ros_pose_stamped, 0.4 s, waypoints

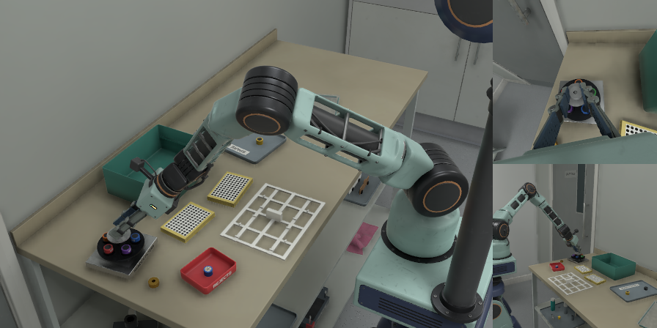R 686 178 98, 64 29 -71, 42 -91 1, 26. Base. Camera -130 913 1035, 43 -69 -59, -86 -51 -3
pose: {position: {x: 0.6860, y: 0.1778, z: 0.0983}, orientation: {x: -0.903, y: -0.201, z: -0.370, w: 0.077}}
gripper: {position: 0.0261}
base: {forward: 0.0000, left: 0.0000, turn_left: 0.000}

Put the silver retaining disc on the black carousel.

pose: {position: {x: 0.6862, y: 0.1788, z: 0.0887}, orientation: {x: -0.903, y: -0.202, z: -0.371, w: 0.078}}
gripper: {position: 0.0185}
base: {forward: -0.0001, left: 0.0001, turn_left: 0.000}
